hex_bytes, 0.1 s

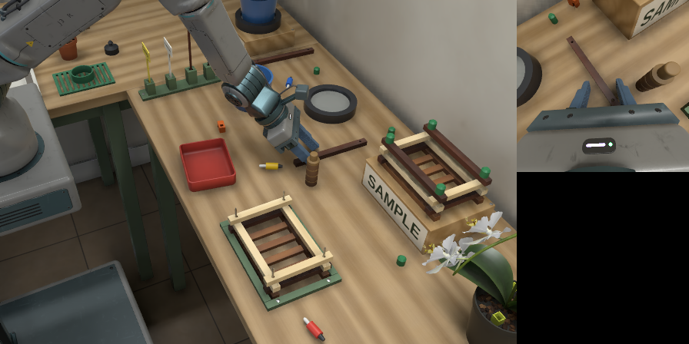R 126 810 909, 66 75 -7, -10 0 -100, 48. Base. Camera 828, 1 69 72, 100 -1 0

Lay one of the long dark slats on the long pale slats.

8007FE80680080080090D800800800
